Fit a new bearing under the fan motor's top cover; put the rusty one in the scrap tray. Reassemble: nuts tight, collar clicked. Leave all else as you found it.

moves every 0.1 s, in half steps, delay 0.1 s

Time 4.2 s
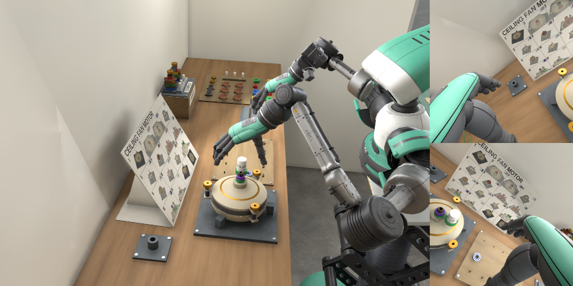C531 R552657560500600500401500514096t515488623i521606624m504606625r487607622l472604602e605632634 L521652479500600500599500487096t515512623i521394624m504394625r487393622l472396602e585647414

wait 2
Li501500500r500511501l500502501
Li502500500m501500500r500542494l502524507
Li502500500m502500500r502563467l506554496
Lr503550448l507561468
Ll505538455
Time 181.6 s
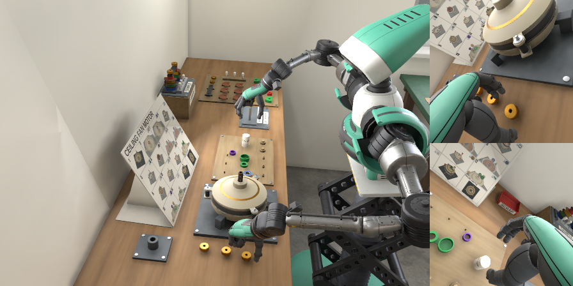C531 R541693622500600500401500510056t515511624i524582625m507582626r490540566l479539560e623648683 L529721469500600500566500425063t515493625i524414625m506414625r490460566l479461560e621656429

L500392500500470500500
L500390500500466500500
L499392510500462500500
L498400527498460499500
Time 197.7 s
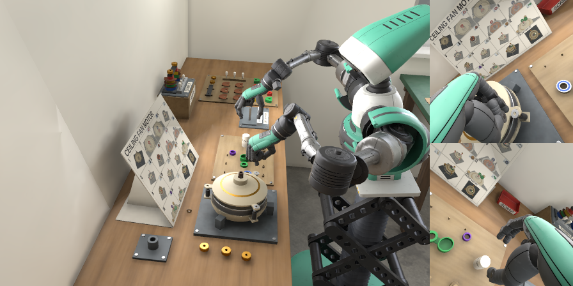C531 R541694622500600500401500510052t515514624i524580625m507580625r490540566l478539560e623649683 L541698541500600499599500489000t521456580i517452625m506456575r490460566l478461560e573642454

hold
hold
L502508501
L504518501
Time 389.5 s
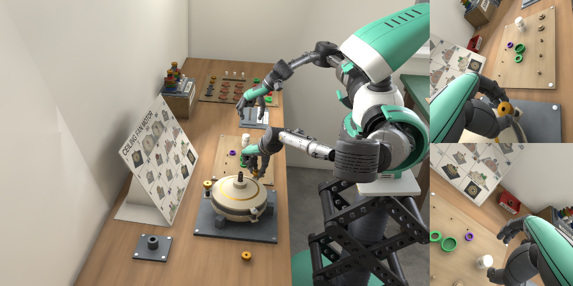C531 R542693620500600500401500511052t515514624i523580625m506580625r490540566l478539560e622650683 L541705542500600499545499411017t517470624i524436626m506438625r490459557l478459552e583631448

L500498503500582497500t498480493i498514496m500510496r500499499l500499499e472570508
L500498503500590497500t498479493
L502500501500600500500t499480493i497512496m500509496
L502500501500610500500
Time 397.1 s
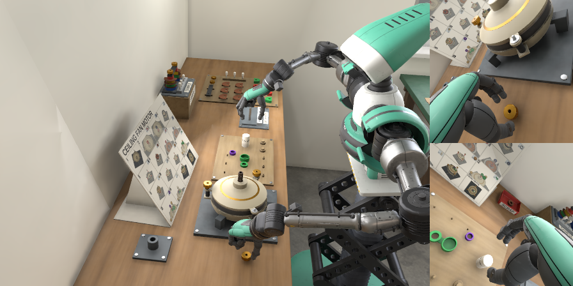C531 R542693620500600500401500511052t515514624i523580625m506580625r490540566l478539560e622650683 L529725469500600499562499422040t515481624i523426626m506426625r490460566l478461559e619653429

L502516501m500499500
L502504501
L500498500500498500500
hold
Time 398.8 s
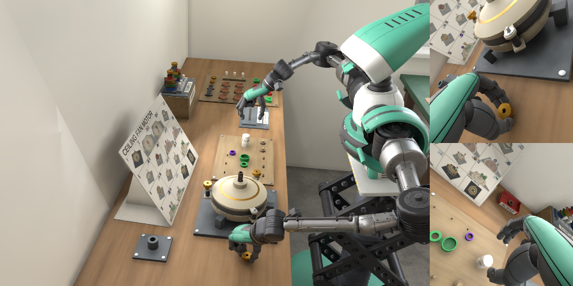C531 R542693620500600500401500511052t515514624i523580625m506580625r490540566l478539560e622650683 L529728469500600499563499422022t515475624i524437626m506438626r490460566l478461559e618653429

L500494500t501486497m500505498
L500474500i499507498r500500497l501500497
L500450500500496500500r500500497l500500498
L502432501500472500500i499508498l500500498
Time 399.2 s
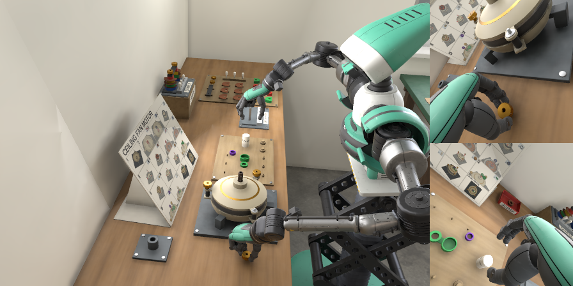C531 R542693620500600500401500511052t515514624i523580625m506580625r490540566l478539560e622650683 L529726469500600499563499422020t515473624i524438626m506438625r490460563l479460556e619653429

L500424500500442500500t502486496r500500497l500500498
L500432500500424500500t502484496i499509497m499506498l500499498
L502444501500416500500t502481494i498511496m499508497r500499497l500499498
L502454507500412500500t502482495l500499498
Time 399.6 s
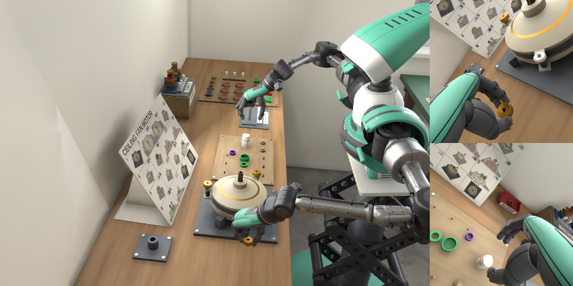C531 R542693620500600500401500511052t515514624i523580625m506580625r490540566l478539560e622650683 L529712469501600499586499449020t515473624i524438626m506438625r491460559l479460553e627651428

L502458510500412500500m500507497e493504499
L504462514500410500500r499499499l500499499
L506466521499406502500
L508472528499404502500
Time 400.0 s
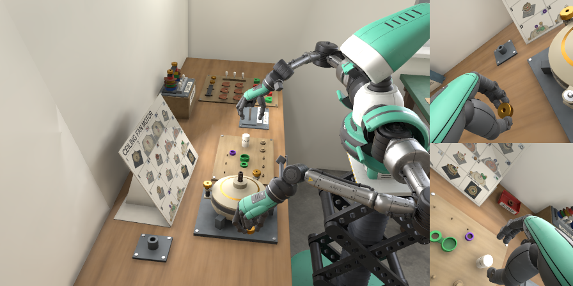C531 R542693620500600500401500511052t515514624i523580625m506580625r490540566l478539560e622650683 L530703471501600500599499512019t515473624i524438626m506439625r490459557l478459552e626651428

L510478532500404500500r500498499
L512486536501404498500
L515492538500404500500e377498543
L514496536498416499500e393494546
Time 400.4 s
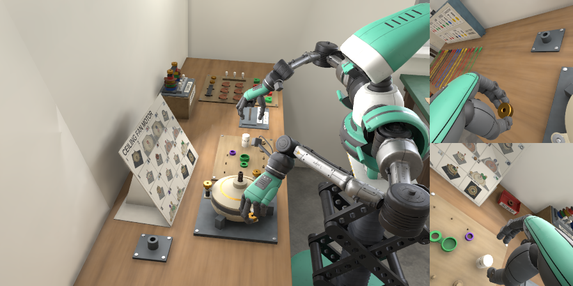C531 R542693620500600500401500511052t515514624i523580625m506580625r490540566l478539560e622650683 L532698477499600501567499574019t515473624i524438626m506439625r490457556l478458551e606651432

L511496530498436496500e420474542
L511498525498448496500e442452535
Re500502500 L510496522500450497500e454438537
Re500504500 L516500531501440498500e450436547
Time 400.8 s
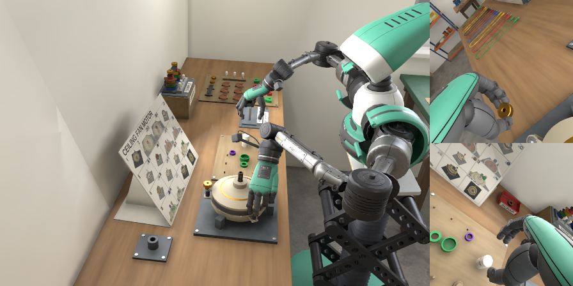C531 R542693620500600500401500511052t515514624i523580625m506580625r490540566l478539560e622650683 L535697484499600501522500598019t515473624i524438626m506439625r490457556l478458551e589645440

Re500498500 L519494549500424500500e442436563
L519502552498434499500e449450561
L515516541500466497500e467474543
L511516525501488498500e486484520
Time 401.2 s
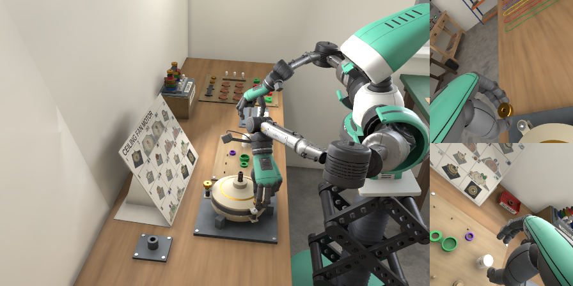C531 R542694620500600500401500511052t515514624i523580625m506580625r490540566l478539560e622650683 L538697493500600500474500597019t515473624i524438626m506439625r490457556l478458551e578633451

Lt503484496i499509497m500505498
Lt503486496m500504498
Lt502487497i499508498
hold
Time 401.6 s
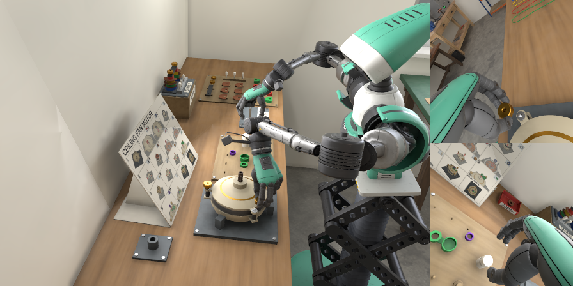C531 R542693620500600500401500511052t515514624i523580625m506580625r490540566l478539560e622650683 L539699497500600500469500595019t516473624i524438626m506438625r490457556l478458551e576631454

L493502505m500504499
L484506507e490492515
L484514507e489486519
L489518504e493492512
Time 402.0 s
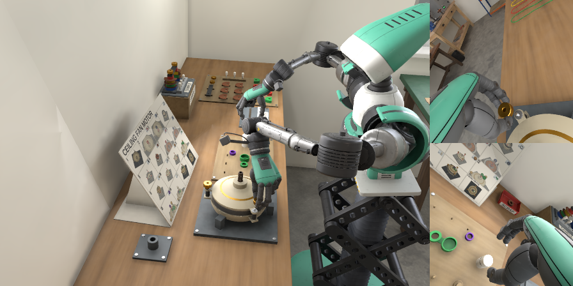C531 R542693620500600500401500511052t515514624i523580625m506580625r490540566l478539560e622650683 L538700497500600500469500595020t516473624i524438626m506438625r490457556l478458551e575631456

L496516502e495500506
L500514500e497500503
L500510500i498509497
hold
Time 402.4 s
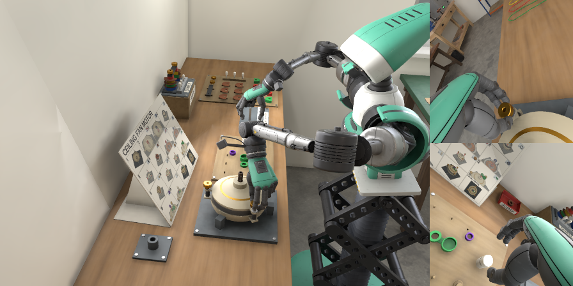C531 R542693620500600500401500511052t515514624i523580625m506580625r490540566l478539560e622650683 L536704498500600500469500595020t516473624i524438626m506438625r490457556l478458551e573630458

hold
L500498500502502501500
L502498501500512500500t502486496i498510497m500505498
L502498501500526500500t502488497
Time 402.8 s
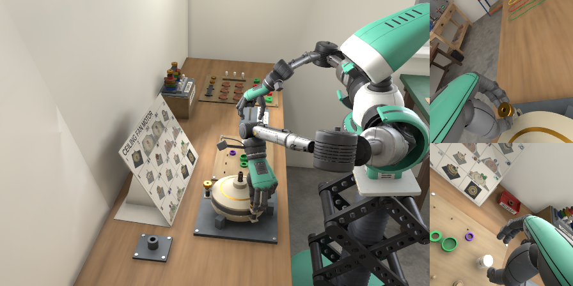C531 R542693620500600500401500511052t515514624i523580625m506580625r490540566l478539560e622650683 L536704498500600501470499595020t515473624i524438626m506438625r490457556l478458551e573630458

L502500501500542500500
L503498503500560500500t502486496
L504498501500582500500t502484495i498511496m500506497e534496466
L503498500500600500500t501483495i498513495m500507497
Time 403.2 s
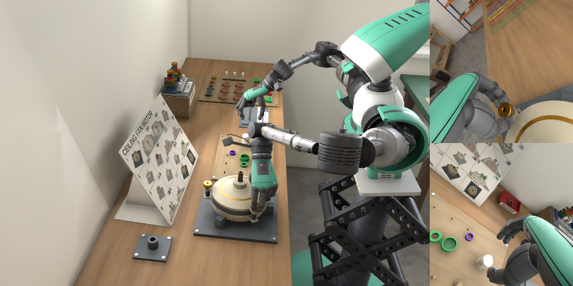C531 R542693620500600500401500511052t515514624i523580625m506580625r490540566l478539560e622650683 L537705498500600501500499600019t516472624i524437626m506438625r490457556l478458551e576630455

L504498501500610500500
L503498503501612498500e588570414
L503498503500612500500m499507497e605592416
L503496500500610500500
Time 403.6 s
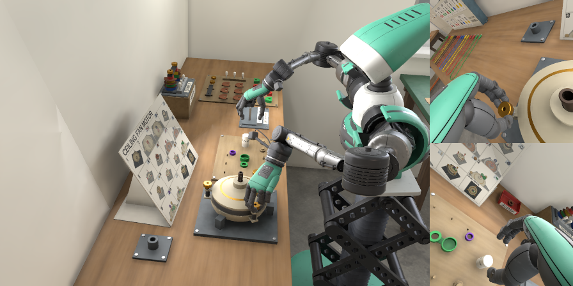C531 R542693620500600500401500511052t515514624i523580625m506580625r490540566l478539560e622650683 L537705498501600501570498571019t516471624i524436626m507437625r490457556l478458551e590636441

L503498503500610500500
L503498503500608500500
L503498500500604500500
L503498500501600498500
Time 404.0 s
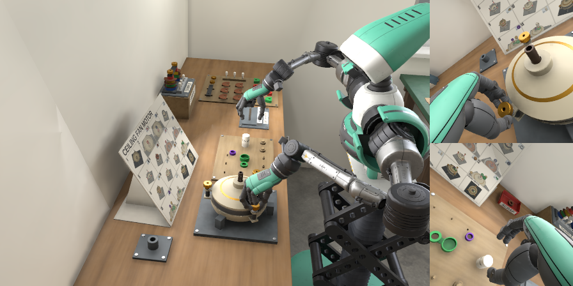C531 R542693620500600500401500511052t515514624i523580625m506580625r490540566l478539560e622650683 L536705497501600499600499498019t516471624i524436626m506437625r490457556l478458551e613651430

L503498500503598500500
L502498501503596500500
L502498501501598498500
L502498501501602496500
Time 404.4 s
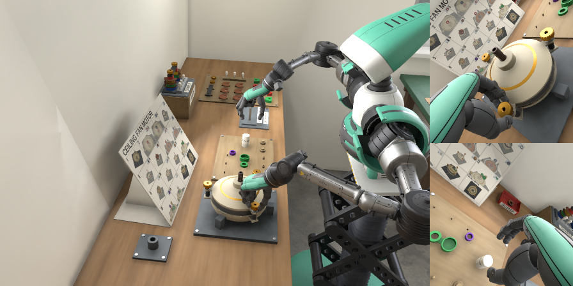C531 R542693620500600500401500511052t515514624i523580625m506580625r490540566l478539560e622650683 L536704497500600499573499432019t516471624i524436626m506437625r490457556l478458551e619654429

L502498501501606496500
L502498501501608498500
L502498501501610498500e409462533
L502498501501612498500
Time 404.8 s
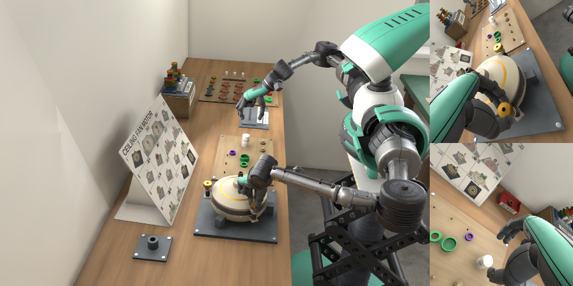C531 R542693620500600500401500511052t515514624i523580625m506580625r490540566l478539560e622650683 L536705498500600499505499400019t516471624i524437626m506438625r490457556l478458551e605648432

L502498501500612497500
L502498501498612499500e414474559
L502498501500610500500t500485496i498512497m500505498
L502496501500610500500t500483495i498512496m500506498e436484558
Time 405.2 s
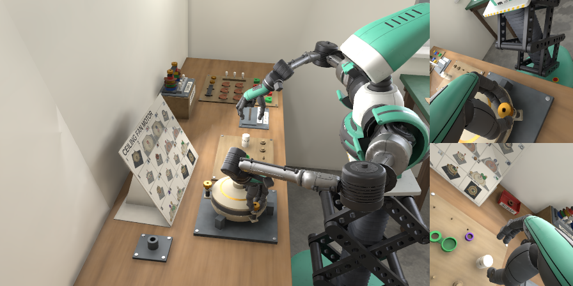C531 R542693620500600500401500511052t515514624i523580625m506580625r490540566l478539560e622650683 L536705498500600500429500429019t516472624i524437625m506439625r490457556l478458551e585642443

L502496501498610499500i498513496e448474556
L502498501498612499500
L500496503497612500500t499482495e468478541
L500496500499610502500
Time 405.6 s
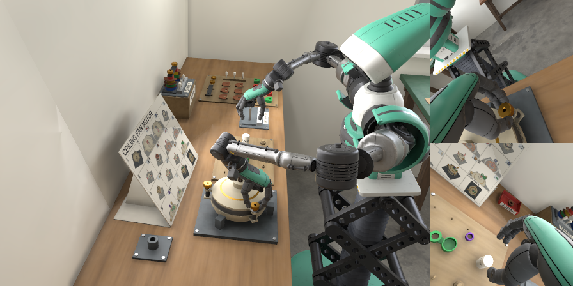C531 R542693620500600500401500511052t515514624i523580625m506580625r490540566l478539560e622650683 L536705498500600501400500504019t516472624i523438626m506439625r490457556l478458551e574638454

L500496500500596500500
L499492502500556500500
L500488503499520502500
hold
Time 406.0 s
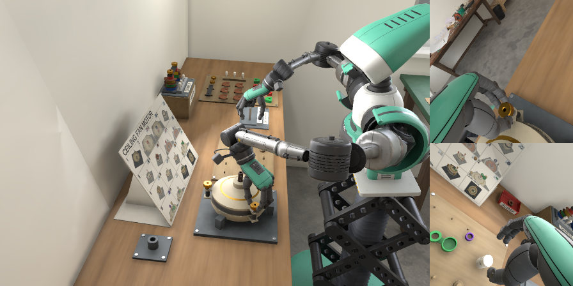C531 R542693620500600500401500511052t515514624i523580625m506580625r490540566l478539560e622650683 L536705498501600501423500563019t516472624i524437626m506438625r490457556l478458551e571636458

hold
hold
L502494501500490503500t500489497i499509497m500504498e503492500
L499496502500478503500t500498499i500502499m500501499
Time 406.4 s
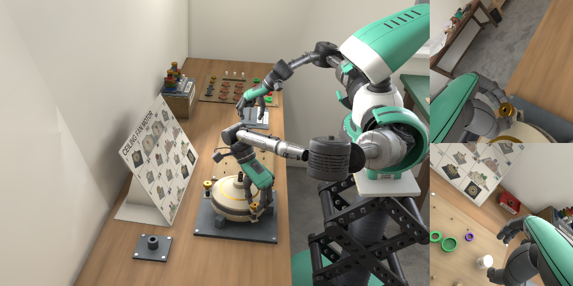C531 R542693620500600500401500511052t515514624i523580625m506580625r490540566l478539560e622650683 L536704498501600500424501565019t515471624i524437626m506438626r490457556l478458551e571635458

L499496502500462503500t500501500i500499500m500499500
L502500501500446503500t501502500i499499500m500499500
L501502498500422503500t501502500i499498500m500499500e510508482
L500502497502400501500t501502500i499498500m500498500
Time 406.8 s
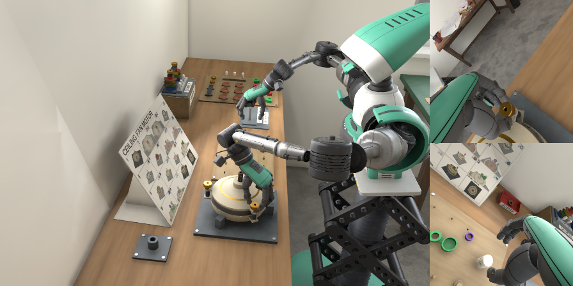C531 R542693620500600500401500511052t515514624i523580625m506580625r490540566l478539560e622650683 L536704498500600500409500542023t514473624i524435626m506436626r490457556l478458551e572636457

L498500496502390501500t501506500i500492499m500493500r500501502l500501501e532514459
L500500497502388501500t500505500i500494499r500503503l500500503
L503500497502388501500t500502500r500501505l500501504e556512443
L504500498502388501500i501500500r500501503l501503504
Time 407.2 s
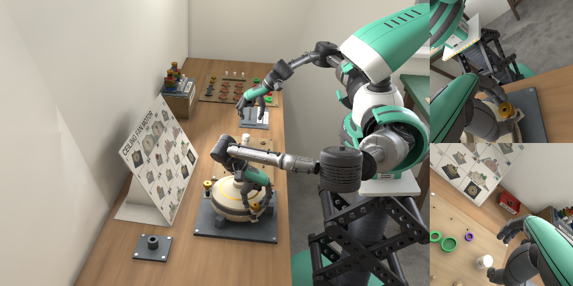C531 R542693620500600500401500511052t515514624i523580625m506580625r490540566l478539560e622650683 L536704498499600500406499466034t515478624i523429625m506430626r490458558l478459552e578639450

L503500500500388503500i500501500r500500502l501502504
L503500500502388501500r500500502l501501504
L501498498502388501500r500500502
L503500500500390503500r500500502
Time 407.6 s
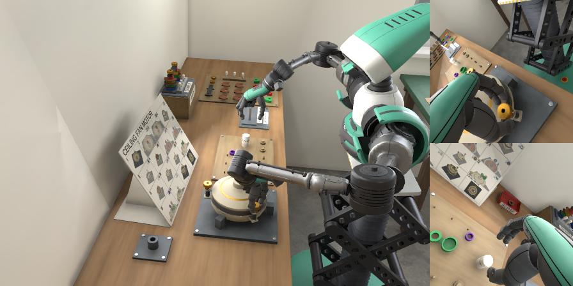C531 R542693620500600500401500511052t515514624i523580625m506580625r490540566l478539560e622650683 L536704498500600499462499407034t515478624i524429625m506429626r490459562l479461558e594643437

L502500501500392503500r500500502
L502498501500392503500r500500502
L502498501500398503500r500500502
L500498503500404503500e549526494
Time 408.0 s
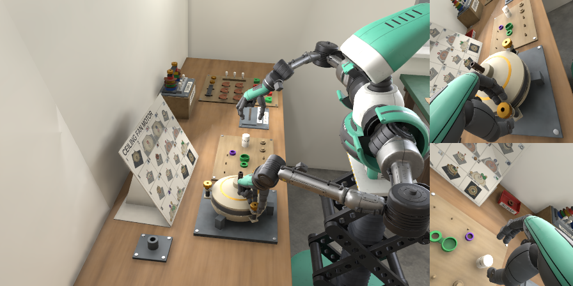C531 R542693620500600500401500511052t515514624i523580625m506580625r490540566l478539560e622650683 L536704497501600499541499409034t515478624i523429625m506429626r490459564l479461559e613651430

L500498503500406503500
L500498503500406503500
L500498503499404502500
L499498502500402500500
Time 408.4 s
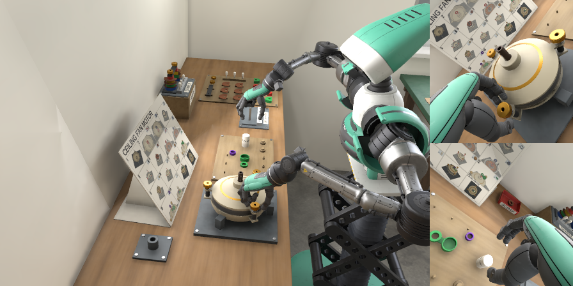C531 R542693620500600500401500511052t515514624i523580625m506580625r490540566l478539560e622650683 L537704498501600500591499458034t515478624i523429625m506429626r490459565l479461559e620655429

L499500502502398501500
Re498500499 L500500500499394502500e398444532
L498500499499390502500
L497498497497388500500e381438564
